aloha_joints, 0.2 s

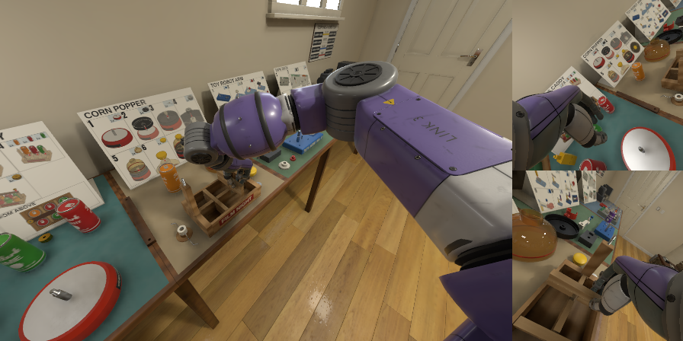R joints 129 22 -113 91 -108 94 -42, 569 -129 99, 3 4 -100, 38 -92 -3, 7, tips 16 34 125, 24 56 126, 6 57 125, -11 43 56. L joints 132 86 -80 127 79 -79 42, 450 320 269, 0 0 -100, -100 0 0, 23, tips 15 -28 125, 23 -66 125, 6 -66 125, -10 -40 66. Torso joints 376. Base. Head -23 40. Camera 181 -33 484, 70 -30 -65, -39 -92 0
[2.312, 1.494, -1.403, 2.209, 1.387, -1.378, 0.729, 0.24, 0.015, -0.028, 0.125, 0.023, -0.066, 0.125, 0.006, -0.066, 0.125, -0.010, -0.040, 0.066, 2.248, 0.385, -1.976, 1.595, -1.892, 1.644, -0.728, 0.08, 0.016, 0.034, 0.125, 0.024, 0.056, 0.126, 0.006, 0.057, 0.125, -0.011, 0.043, 0.056, 0.376, 0.000, 0.000, 0.000, -0.400, 0.704]

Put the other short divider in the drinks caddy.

[2.312, 1.494, -1.403, 2.209, 1.387, -1.378, 0.729, 0.25, 0.015, -0.028, 0.125, 0.023, -0.066, 0.125, 0.006, -0.066, 0.125, -0.010, -0.040, 0.066, 2.246, 0.384, -1.977, 1.595, -1.894, 1.642, -0.726, 0.00, 0.017, 0.047, 0.120, 0.022, 0.048, 0.123, 0.006, 0.051, 0.123, -0.011, 0.043, 0.056, 0.376, 0.000, 0.000, 0.000, -0.400, 0.704]
